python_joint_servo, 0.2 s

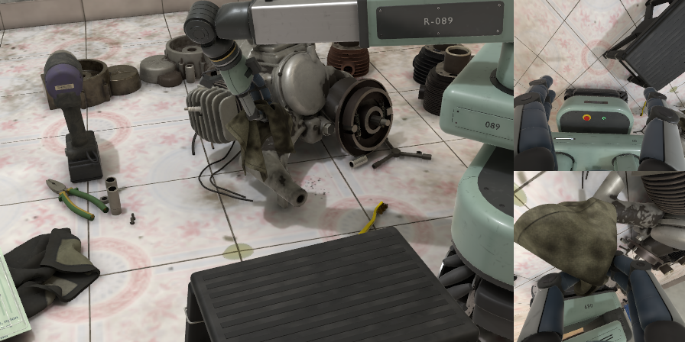R joints 72 84 167 -19 -106 84, 128 -662 251, -41 26 -87, -86 -42 28, 1, tips 0 -13 143, 12 4 144, -12 5 146. L joints -20 115 144 0 -115 110, 529 -7 525, 0 0 -100, 0 -100 0, 126, tips 0 75 145, 12 -74 147, -12 -74 147. Torso joints 20. Camera 1155 -11 895, -70 -46 -54, -53 85 -3
right.servo_j([1.260, 1.461, 0.167, -0.330, -1.849, 1.460])
right.gripper.move(0.001)
right.move_thumb(0.000, -0.013, 0.143)
right.move_index(0.012, 0.004, 0.144)
right.move_middle(-0.012, 0.005, 0.146)
left.servo_j([-0.353, 2.011, 0.144, -0.001, -2.008, 1.923])
left.gripper.move(0.126)
left.move_thumb(0.000, 0.075, 0.145)
left.move_index(0.012, -0.074, 0.147)
left.move_middle(-0.012, -0.074, 0.147)
torso.move(0.020)

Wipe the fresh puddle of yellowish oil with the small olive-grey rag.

right.servo_j([1.222, 1.452, 0.186, -0.350, -1.826, 1.285])
right.gripper.move(0.000)
right.move_thumb(0.000, 0.008, 0.132)
right.move_index(0.012, -0.012, 0.136)
right.move_middle(-0.012, -0.014, 0.136)
